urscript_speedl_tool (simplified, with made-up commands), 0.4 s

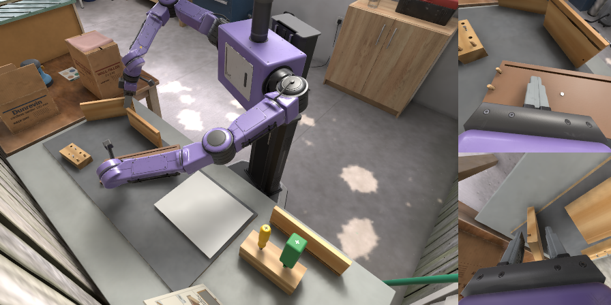R -444 786 1018, -33 94 -10, 29 0 -96, 44. L -367 800 666, -18 64 75, 97 0 23, 0. Base. Camera 1624, 3 74 67, 100 -4 0

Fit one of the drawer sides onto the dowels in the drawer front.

right: speedl(in_tool([-0.001, 0.001, 0.023, 0.00, 0.00, 0.00]), a=5)
right: rq_move(135)
left: speedl(in_tool([0.000, 0.000, 0.000, 0.00, 0.00, 0.00]), a=5)
left: rq_move(255)
set_base([0.000, 0.000, 0.000])
